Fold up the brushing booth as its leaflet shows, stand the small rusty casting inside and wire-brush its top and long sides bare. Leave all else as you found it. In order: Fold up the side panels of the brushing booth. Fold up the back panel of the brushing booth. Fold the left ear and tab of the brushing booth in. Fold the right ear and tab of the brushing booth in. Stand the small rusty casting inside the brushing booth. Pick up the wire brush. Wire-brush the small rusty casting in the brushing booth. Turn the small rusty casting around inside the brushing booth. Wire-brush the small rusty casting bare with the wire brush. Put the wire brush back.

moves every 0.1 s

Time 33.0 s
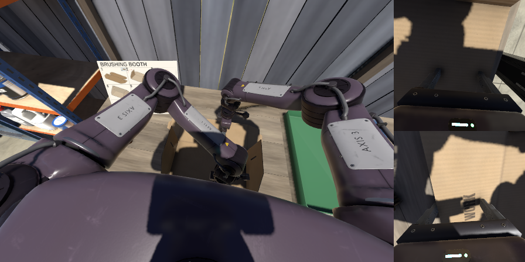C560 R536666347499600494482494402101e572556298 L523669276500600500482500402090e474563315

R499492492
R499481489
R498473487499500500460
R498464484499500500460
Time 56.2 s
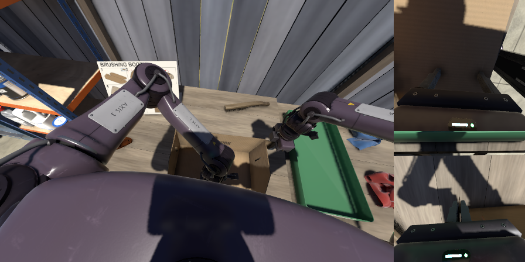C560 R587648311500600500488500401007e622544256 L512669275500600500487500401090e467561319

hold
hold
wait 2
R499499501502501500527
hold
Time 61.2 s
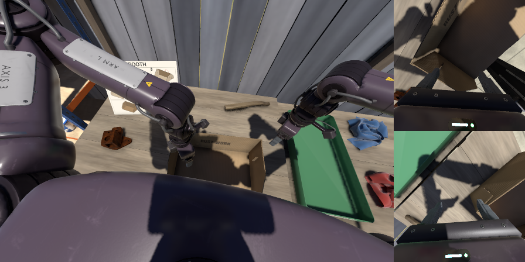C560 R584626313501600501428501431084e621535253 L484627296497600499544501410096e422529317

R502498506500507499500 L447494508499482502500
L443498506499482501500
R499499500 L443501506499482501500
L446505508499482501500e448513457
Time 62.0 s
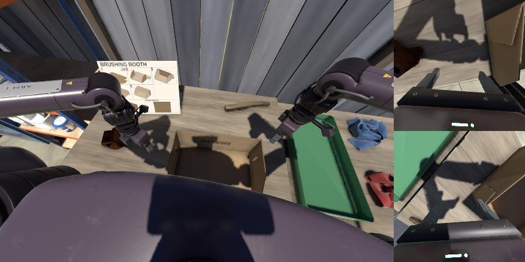C560 R586625315502600501424502435084e622535255 L436633308497600493587499451096e377542283

L451516520499482502500
L450511520499482502500
L449507520499482501500
L449505521500482501500
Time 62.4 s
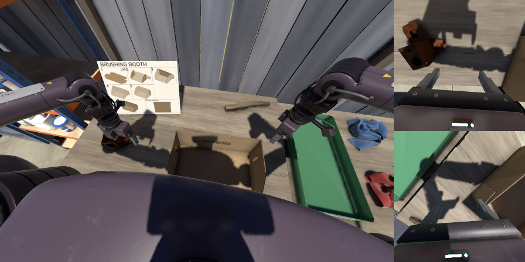C560 R586625315502600501424502435084e622535255 L414638317498599490597500478096e372548271

L450505521500482501500
L450505521499482501500
L451505521499482501500
L459504518500484501500
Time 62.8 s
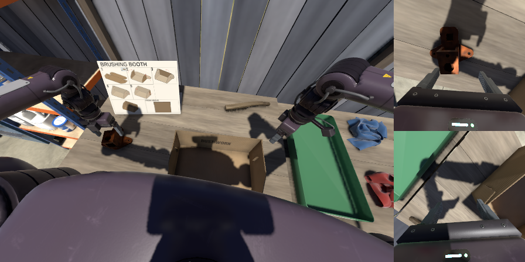C560 R586625315502600501424502435084e622535255 L392641327501599488600500505096e371549268

L468503513500488501500
L483500507500494501500
L496499502
hold
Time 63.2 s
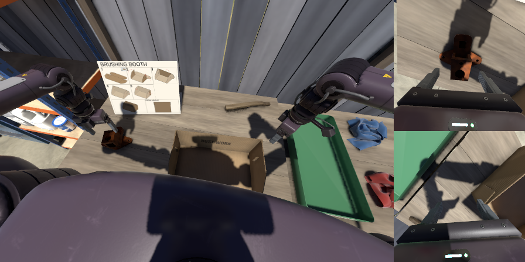C560 R586625315502600501424502435084e622535255 L386642330501599488599501513096e372549270

hold
hold
hold
R501500498
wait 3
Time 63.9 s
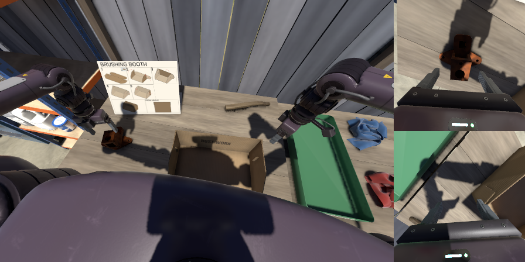C560 R586625315502600501424502435084e622535255 L386642330501599488599501513096e372549270

R501500499 L501506498
L501514497500500499488
L501520497
L500523497
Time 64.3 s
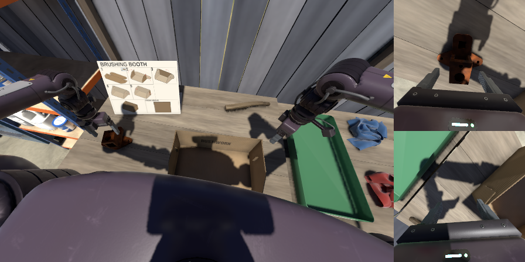C560 R586625315502600501424502435084e622535255 L386648330502599488599500513096e372549272

L500522498
L501518499
L501513499
L501508499501500500460
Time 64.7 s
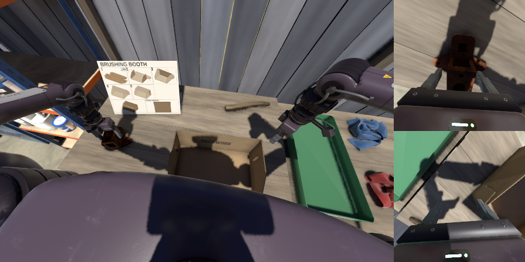C560 R586625315502600501424502435084e622535255 L386656329502599488599500513084e374549275

L501503498500500500460
L500500499500500500460
L499499499500500500460
L499499499501500500490
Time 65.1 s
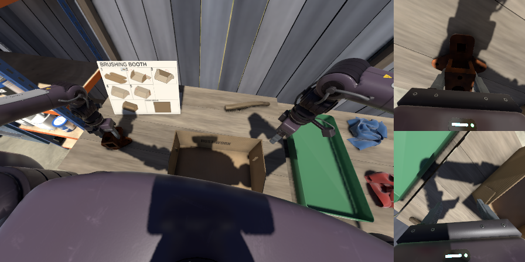C560 R586625315502600501424502435084e622535255 L386657329502599488599500513056e373550276

L499497499501499500490
L499496499500499500490
L499494499
L499491499
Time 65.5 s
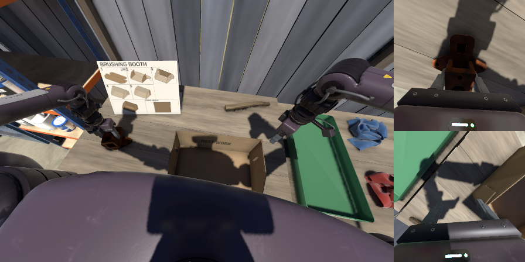C560 R586625315502600501424502435084e622535254 L386657329502599488599500513056e374550275

L500487499
L501483499
L503479501
L503479500
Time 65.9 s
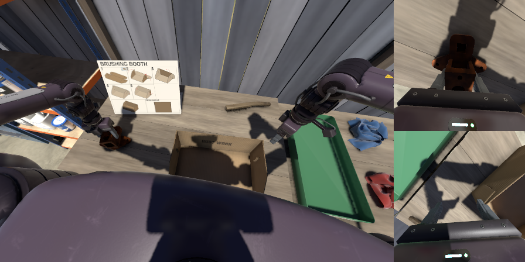C560 R587625314502600501424502435084e623535253 L386655328502599487599500514056e374549272

L503477500
hold
hold
L501492499
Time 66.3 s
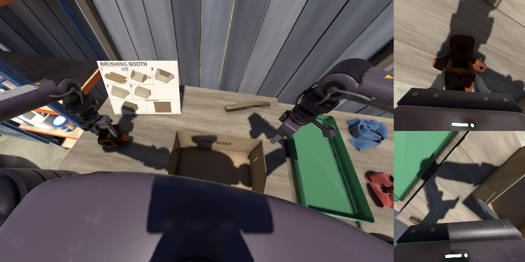C560 R587625315502600501424502435084e623535253 L386651329502599488599500514056e373549271

L502491499
L505489498501501500500
L508488496501502500500
L513487494500503500500
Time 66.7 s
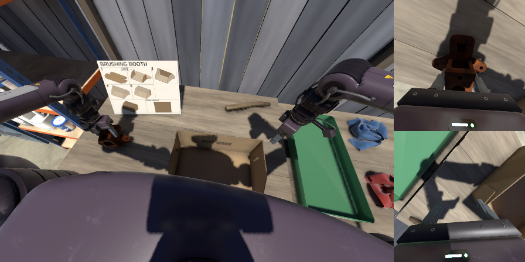C560 R587625314502600501424502435084e623535253 L388651328502599488599500512056e373549270

L517486493500504500500
L522484491501505500500
L526482489501505500500
L531481486500507500500
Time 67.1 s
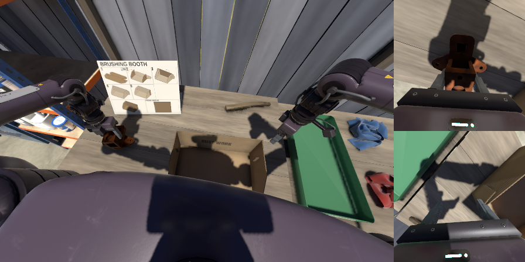C560 R587625315502600501424502435084e623535253 L396648324501599488600500505056e372550269

L534481485500508500500
L536481485500508500500
L536480484500508499500
L536479485500509499500
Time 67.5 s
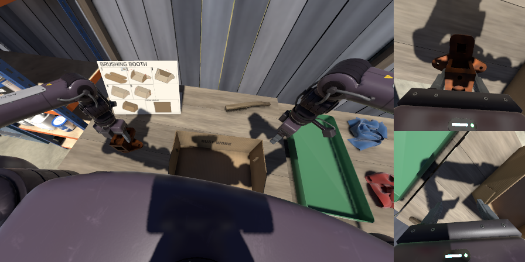C560 R586625315502600501424502435084e623535253 L411643318500599488600499493056e372549269

L534479484500509500500
L533477485501508500500
L532474486500508500500
L529472489500508500500e508487518
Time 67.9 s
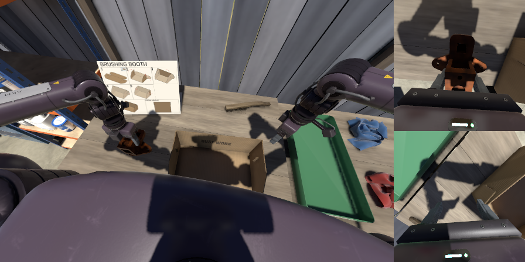C560 R586625315502600501424502435084e623535254 L426636312498599488598500480056e374548274

L525472490501507500500e509484517
L524470490501507500500e508480515
L524466489500508500500e511476517
L524464489500509500500e512474516
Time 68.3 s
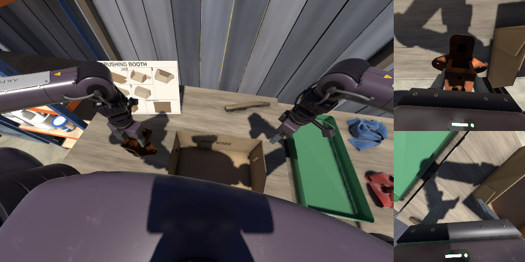C560 R586625315502600501424502435084e622535254 L436626308496599488595500468056e377539281

L525464489501509500500e514474515
L527468490501508500500e517473517
L530473491500508499500e521473519
L532477491500508499500e526474522
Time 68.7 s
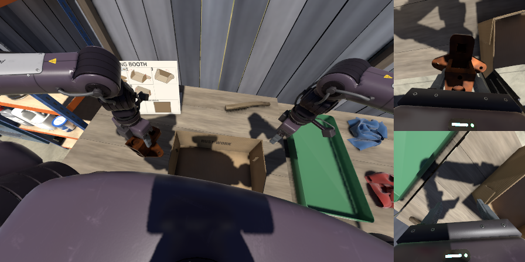C560 R586625315502600501424502435084e622535254 L447615304495599489590500456056e384528288

L534481492500508500500e529475524
L537485492500509500500e533477525
L539489492501509499500e537481525
L540491492501508499500e540483524
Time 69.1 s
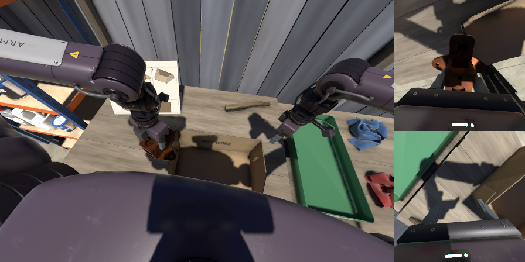C560 R586626315502600501424502435084e622535254 L462611300493599490583500444056e398519299

L540492491500508499500e543486522
L540492491500508499500e544489519
L540492492500508499500e545490516
L537494491500508499500e544493513
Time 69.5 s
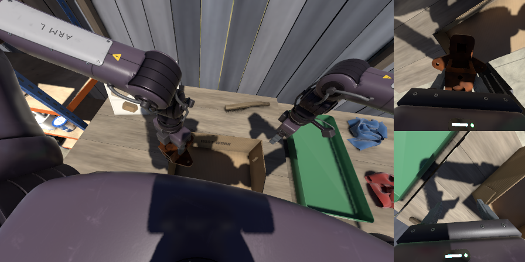C560 R586626315502600501424502435084e622535254 L480612296492599490575500434056e417514309

L534497490500509499500e542496510
L529501488500508499500e538505510
L525505487501508499500e535510510
L519511486500508499500e532509507
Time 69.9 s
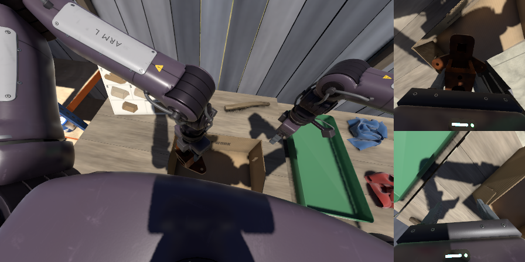C560 R586626315502600501424502435084e621535254 L493616291491599492566500425056e434516315

L515515485500508500500e531510505
L510519484500508500500e529512504
L507522484500507499500e523510503
L504523486500506499500e520512503
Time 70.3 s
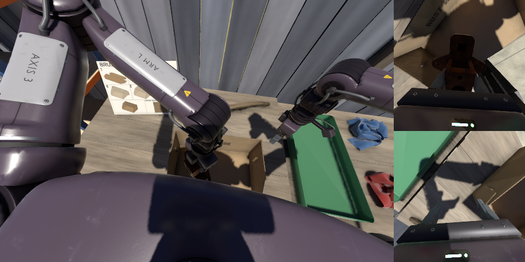C560 R586626315502600501424502435084e621535254 L499628285490599493556500417056e448522318

L502523488500505500500e519514503
L501520491500503500500e515513502
L501516493500502500500
L500512496
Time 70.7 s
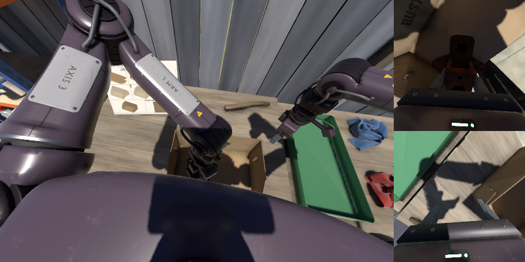C560 R586625315502600501424502435084e621535254 L500640281490599494551500414056e456530319

L499508498
L499503499
L500499499
L499496498
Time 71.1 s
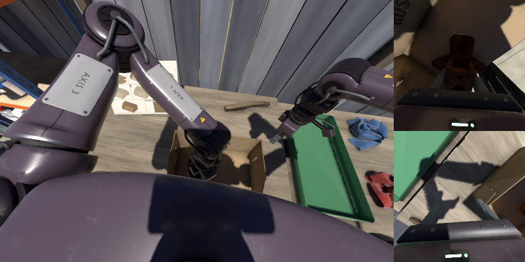C560 R586625315502600501424502435084e621535254 L500646280490599494551500414056e458534320

hold
hold
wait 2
L499492500
L498492499
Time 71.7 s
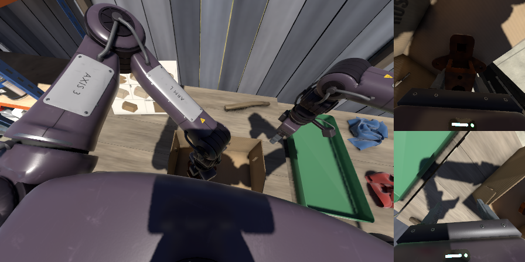C560 R586625315502600501424502435084e621535254 L500646280490599494551500414056e458535320

L498492499
L498492499
hold
hold
L500496499
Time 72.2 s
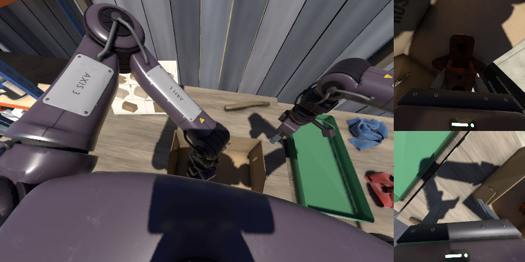C560 R586625315502600501424502435084e621535254 L499647280490599494551500414056e458535320

L500501499
L499505499
L499507499
L499505499e495512503
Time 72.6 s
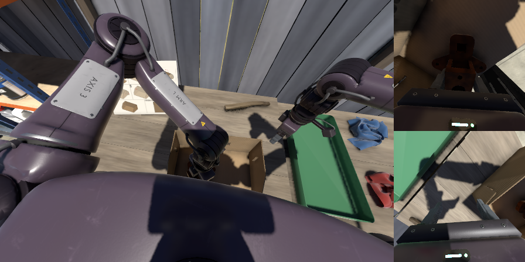C560 R586625315502600501424502435084e621535254 L499652280490599494551500414056e459539320

L500501499e493512503
L499498499
L499497498
L500496499
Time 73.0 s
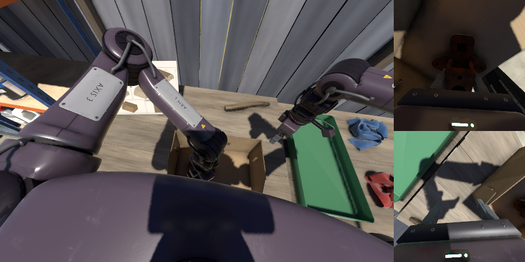C560 R586626315502600501424502435084e621535254 L499655280490599494551500414056e459544321

L500503499500501500528
hold
hold
hold
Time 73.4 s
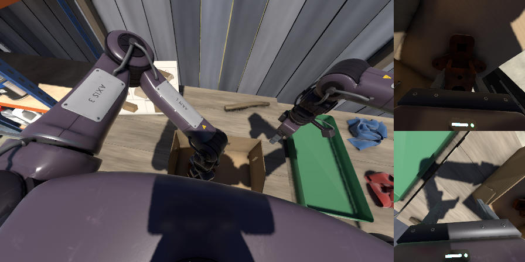C560 R586626315502600501424502435084e621535255 L500657281490599494551500414056e459545321

hold
L498500499
hold
hold
hold
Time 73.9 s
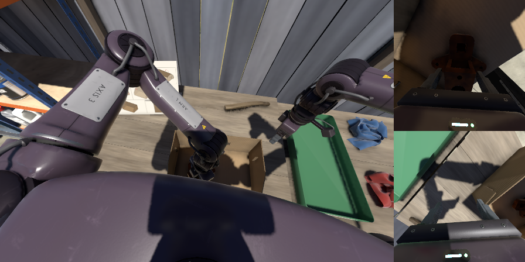C560 R586626315502600501424502435084e621535255 L500657281489599494551500414084e459545321

hold
L498489499
L498478500
L498470502500500499500
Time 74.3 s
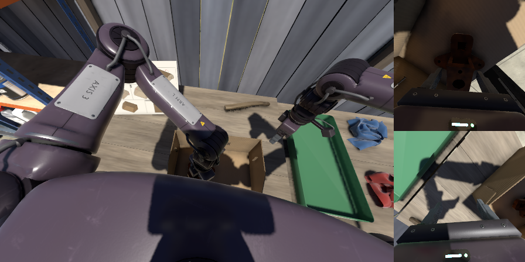C560 R586626315502600501424502435084e621535255 L499651281490599494551500414084e457542321

L494466506501500498500
L489464514502500497500e471470498
L484464522503501496500
L481465527503501495500
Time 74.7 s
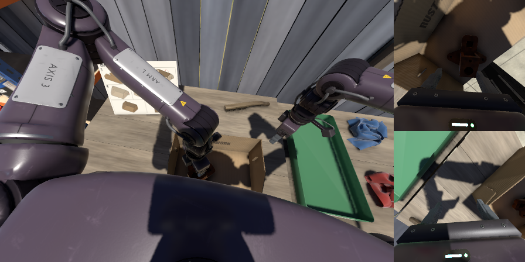C560 R585626315502600501424502435084e621535255 L494634289495600497550500413084e444529321

L478468530503501495500
L474478532502501496500
L470488533501501498500
L467494535e457497483
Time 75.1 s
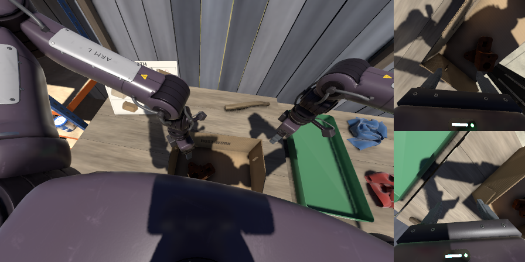C560 R586626315502600501424502435084e621535255 L483626304501600500549499413084e420523315

L465498536500501500500e462498482
L464499536
L464500536501501501500
L464500536501501501500
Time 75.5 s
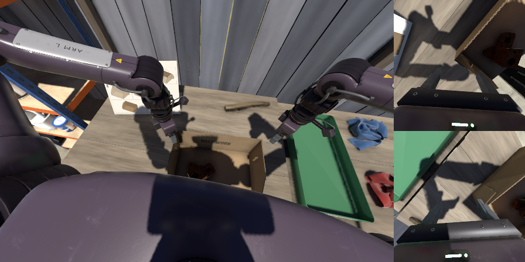C560 R586625315502600501424502435084e622535254 L467626321500600500547500412084e404524307

L465499536500501500500
L465498536500501500500e481512489
L466498536501501501500
L471498530501501501500
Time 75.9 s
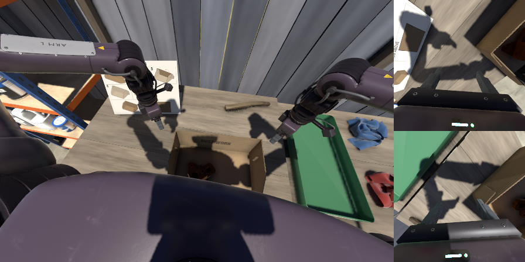C560 R586625315502600501424502435084e622535254 L452625337500600499546499411084e395528301

L478498523
L488498512
L497499503
hold
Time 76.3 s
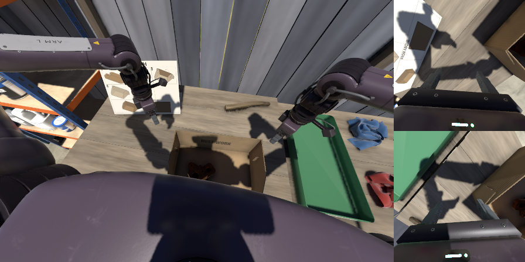C560 R586625315502600501424502435084e622535254 L448625342500600500546500411084e393528300

L500499499500501500500
hold
hold
B501500501
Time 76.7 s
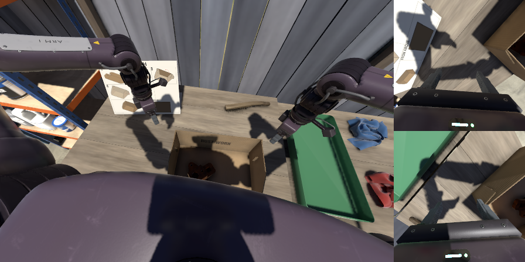C560 R586625315502600501424502435084e622535254 L448625342500600499545500411084e393528300

B507501505
B518502512
B527503518
R499501504500500500500 L500502504 B529503520
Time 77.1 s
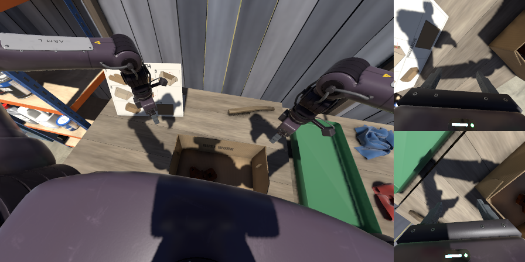C560 R586625316502600501424502435084e621535254 L448625343500600500545500411084e394529301

B524502517
B514501510
hold
hold
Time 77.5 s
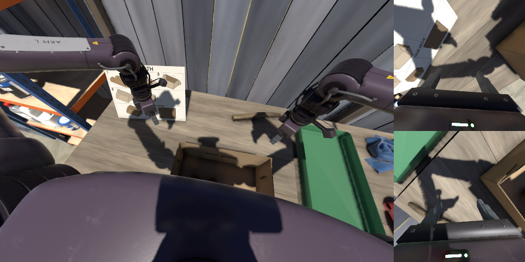C560 R586625314502600501424502435084e622535252 L448625341500600499545499411084e393528298

hold
hold
hold
hold
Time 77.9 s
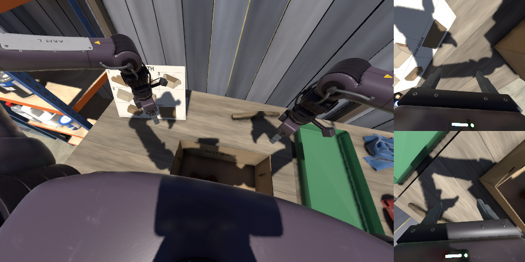C560 R586625315502600501424502435084e622535255 L448625343500600500545500411084e393528301

hold
hold
hold
R499500500500499500486
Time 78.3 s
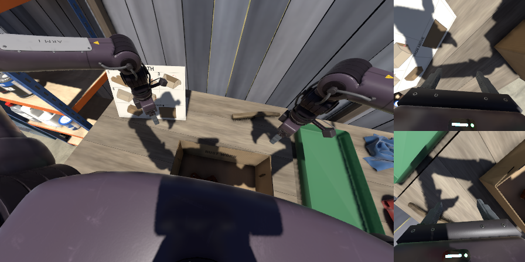C560 R586625315502600501424502435084e622535254 L448625342500600500545500411084e393528301

R495504512500494500500
R490509525500487500500
R485512535500482500500
R482514540500478500500
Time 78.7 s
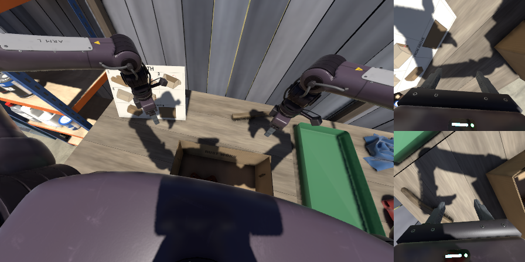C560 R581630327501600501440502420070e616535264 L448625342500600499545500411084e393528300

R481515542500477500500
R481515543500477500500e464502541
R482514543500476501500
R482514543500476501500
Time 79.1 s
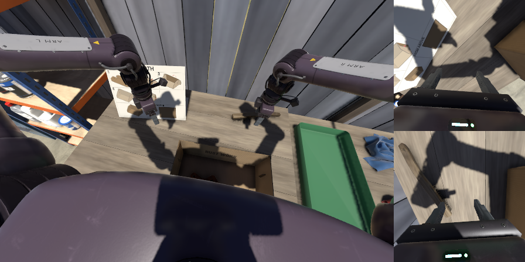C560 R573637347500600500473500404070e602536282 L448625342500600500545500411084e393528300

R482516542500477500500
R483515542501478500500
R486512536501480500500
R489509527501484500500
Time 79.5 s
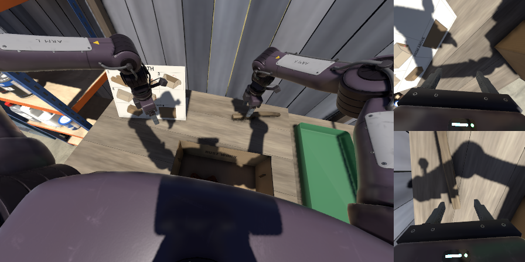C560 R566643363500600499502499400070e581543295 L448625342500600500545500411084e393528300

R494504514501492500500
hold
hold
hold
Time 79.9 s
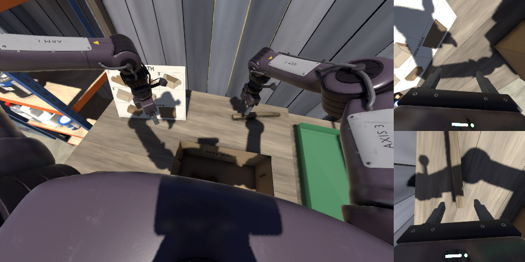C560 R565644367500600500509500400070e576545297 L448625342500600500545500411084e393528300

R501499498500500500500
hold
R500505498
R501513497
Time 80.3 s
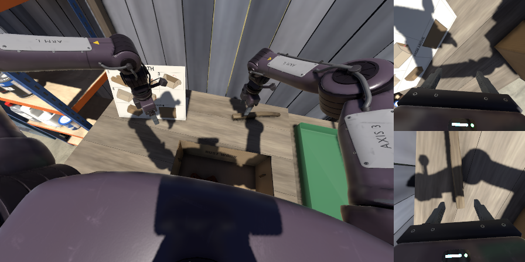C560 R565645368500600500509500400070e575546297 L448625342500600499545499411084e393528300

R502521497500500500486e490523502
R503528497e487531502
R502531497
R501529497
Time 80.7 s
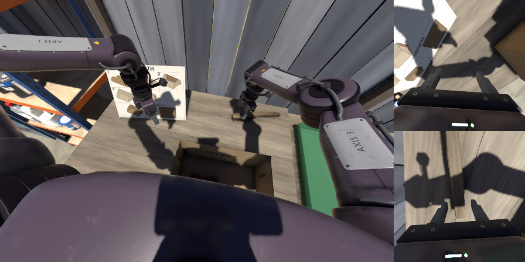C560 R565659367500600499509499400056e571557298 L448625342500600500545500411084e393528300

R500523497
R500515497
R501508497501500500460
R501502497501500500460
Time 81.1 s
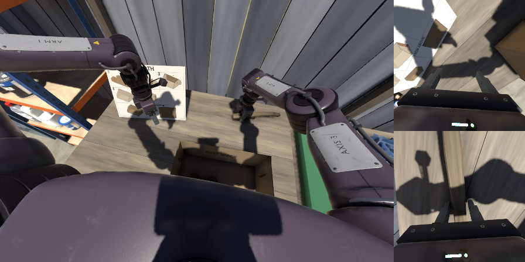C560 R565665367500600500509500400035e567563298 L448625342500600500545499411084e394528300

R501499497500500500460
R501499497500500500471
hold
hold
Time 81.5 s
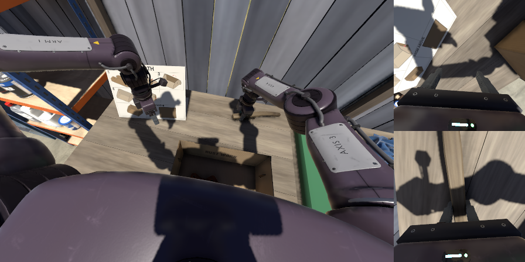C560 R565665368500600500509500400029e567563298 L448625342500600500545500411084e393528300

R500498496
R500496496
R501492497
R502487497
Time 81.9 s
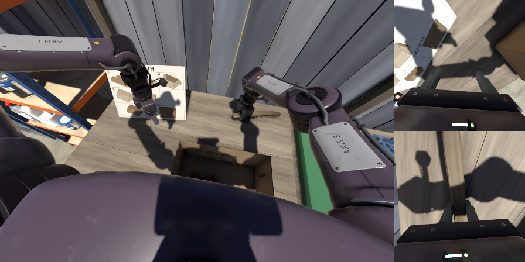C560 R565663367500600500510500400029e568562298 L448625342500600499545499411084e393528300

R501482496
R501478496
R501478497
R501482497
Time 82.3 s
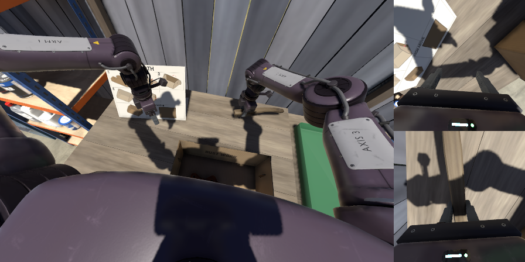C560 R565654367500600500510500400029e573556298 L448625342500600500545500411084e393528300

R501487497
hold
hold
hold
hold
